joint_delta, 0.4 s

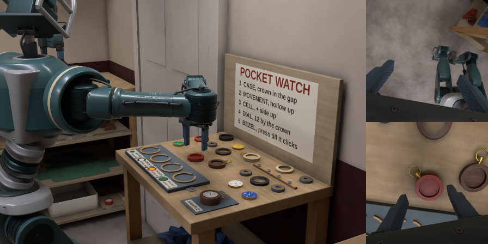R joints 86 49 -88 100 -93 89 -134, 475 -228 54, 1 0 -100, 8 -100 0, 68. L joints 13 115 23 125 -48 102 -138, 264 322 289, 0 0 -100, 0 -100 0, 110. Torso joints 368. Base. Camera -551 -1231 564, 67 69 -29, 72 -70 -1

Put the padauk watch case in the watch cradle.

R491503474500488469499500 L500499499501499499500500
